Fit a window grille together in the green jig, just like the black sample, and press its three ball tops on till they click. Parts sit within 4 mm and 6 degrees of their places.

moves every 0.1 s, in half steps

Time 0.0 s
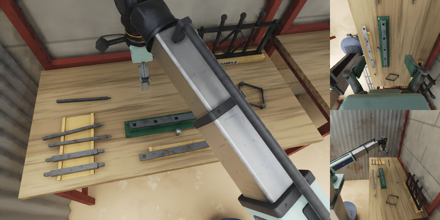C559 R488612344500600500482500598096e502563325

hold
B495500500
B482500500
B466500500
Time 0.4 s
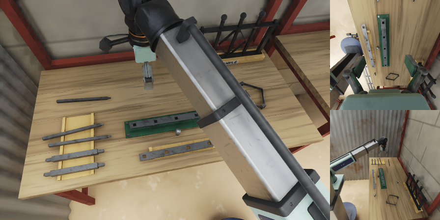C559 R492612345500600500482500598096e504563326

B457500500
B459500500
B472499500
hold
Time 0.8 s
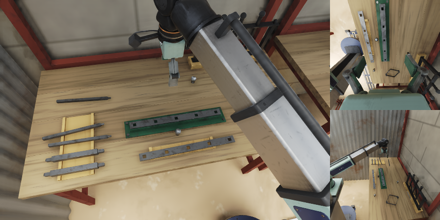C559 R507611348500600500482500598096e520563329

hold
hold
hold
hold
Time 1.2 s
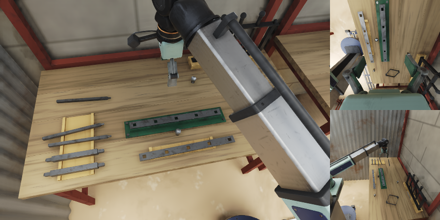C559 R506612348500600500482500598096e520563329

hold
R500498500
R500490500e500490500
R500476500e500476500
R500460500e500460500
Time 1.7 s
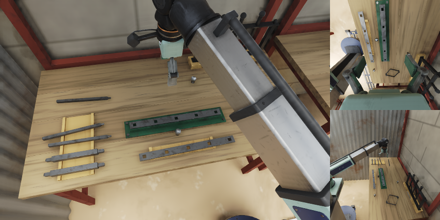C559 R506610348500600500482500598096e520561329

R500446500e500446500
R500436500e500436500
R500434500e500434500
R500438500e500438500
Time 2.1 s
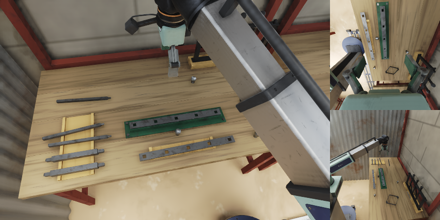C559 R506600348500600500482500598096e520551329

R500440500e500440500
R500444500e500444500
R500448500e500448500
R500452500e500452500
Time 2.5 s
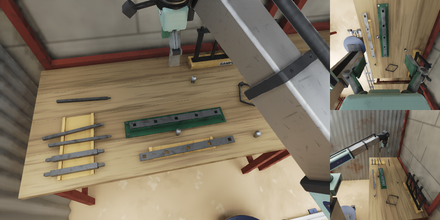C559 R506590348500600500482500598096e520542329

R500454500e500454500
R500456500e500456500
R500458500e500458500
R500462500e500460500
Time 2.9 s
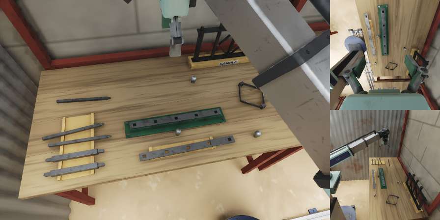C559 R506582348500600500482500598096e520534329

R500474500e500472500
hold
hold
hold
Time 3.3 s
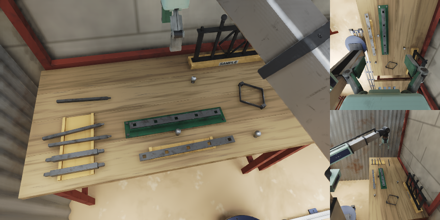C559 R506579348500600500482500598096e520531329

hold
R491510495500500500460
R478524490499500502460
R457552479500500504460
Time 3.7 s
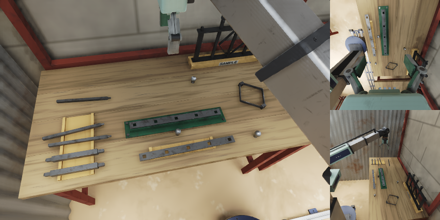C559 R504582347500600500482500598086e519532328

R437574470499500506460
R423594462498500508468
R417600459498500508500
R414604457500500509500
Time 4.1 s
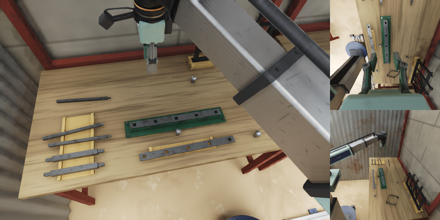C559 R491597341496600499482500598044e511544324

R414604457500500509500
R414606457500500509500
R414606457498500508500
R414604457498500508500
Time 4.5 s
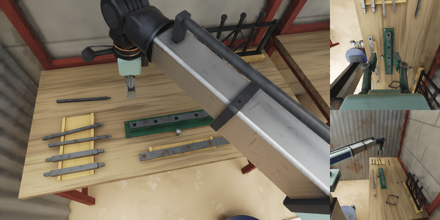C559 R477615333491600498482500598044e501560318

R414604457499500511500
R416604458499500511500
R414604457499500511500
R414604457498500508500
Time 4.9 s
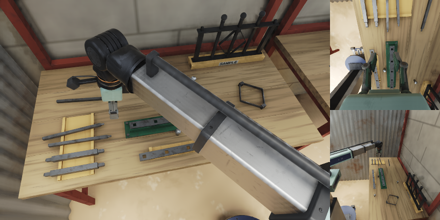C559 R462633326486599497482500598044e491576312

R414606457498500508500
R414606457498500508500
R414606457500500509500
R414604457500500509500
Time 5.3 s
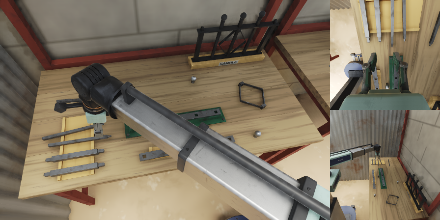C559 R447651319481598496482500598044e479592307

R416602458500500509500
R421596461498498508500
R430586466498500508500
R441572470499500506500
